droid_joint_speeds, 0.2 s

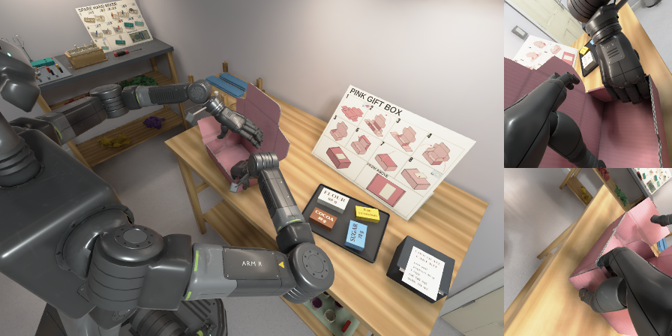R joints 57 45 -64 105 77 -60 -31, 459 -111 844, 13 -3 -99, 19 98 0, 5, tips 15 42 123, 20 62 125, 4 60 125, -13 57 121, -27 60 109. L joints 82 24 -78 81 97 -53 -35, 541 -32 949, 14 -14 -98, -11 98 -16, 96, tips 15 37 106, 21 -131 107, 4 -130 108, -13 -131 104, -30 -123 86. Torso joints 275. Base. Camera 12 -473 1530, 56 41 -72, 58 -81 0

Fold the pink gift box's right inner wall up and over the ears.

[0.00, 0.00, 0.00, 0.00, 0.00, 0.00, 0.00, 1.00, 0.000, 0.000, 0.000, 0.000, 0.000, 0.000, 0.000, 0.000, 0.000, 0.000, 0.000, 0.000, 0.000, 0.000, 0.000, 0.05, 0.33, -0.15, 0.41, -0.47, 0.25, 1.03, 0.00, -0.008, -0.005, 0.002, 0.000, 0.000, 0.000, 0.000, 0.000, 0.000, 0.000, 0.000, 0.000, 0.002, -0.004, -0.005, 0.000, 0.000, 0.000, 0.00]
